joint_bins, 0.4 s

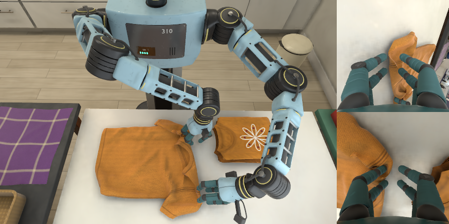R joints 109 -21 -118 76 -63 68 158, 362 144 26, 3 -9 -100, -31 95 -9, 23, tips 18 -20 131, 19 19 131, -19 17 131, -19 -19 131. L joints 74 43 -80 68 -62 70 -74, 573 167 40, 1 -64 -77, 1 -77 64, 25, tips 18 21 131, 19 -20 131, -19 -20 131, -19 20 131. Torso joints 594. Base. Camera 715 58 749, -54 -2 -84, -2 100 -1

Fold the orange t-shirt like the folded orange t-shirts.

128 129 129 128 129 129 126 61 128 130 128 128 127 128 128 128 128 128 130 127 129 129 128 129 128 129 129 69 128 128 128 128 129 128 128 131 128 128 125 128 128 128 128 128
